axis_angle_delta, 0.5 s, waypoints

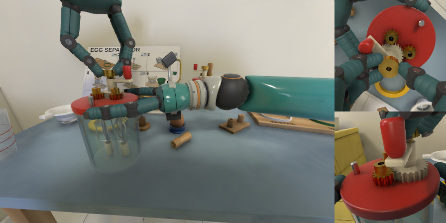R 424 72 125, -1 100 -7, 100 0 -10, 105, tips 0 -63 146, 12 60 147, -12 57 147. L 446 76 189, 2 -5 -100, -43 90 -5, 16, tips 0 17 145, 12 -17 146, -12 -15 146. Base. Head -6 22. Camera 194 -10 198, 92 -10 -38, -11 -99 0

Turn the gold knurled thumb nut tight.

right position: 0.0 0.0 0.0; rotation: 0.05 0.44 -0.90 0.4; gripper: 9.0; thumb: 0.0 1.6 0.2; index: 0.0 -0.9 0.1; middle: 0.0 -1.1 0.1
left position: 0.0 0.0 0.0; rotation: 0.00 0.00 1.00 7.1; gripper: 2.5; thumb: 0.0 0.5 0.0; index: 0.0 -0.5 0.0; middle: 0.0 -0.5 0.0
base: 0.0 0.0 0.0
